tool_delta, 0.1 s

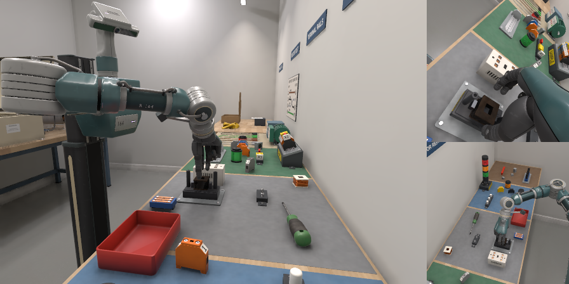R -33 218 686, 0 100 0, 16 0 99, 64, tips 15 7 125, 24 86 126, 6 86 126, -10 40 66, -21 39 60. Base. Camera 302, 0 19 98, 100 0 0

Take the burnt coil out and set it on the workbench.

R499500520500500500501t500500500i500500500m500500500r500500499l500500500 B500500500
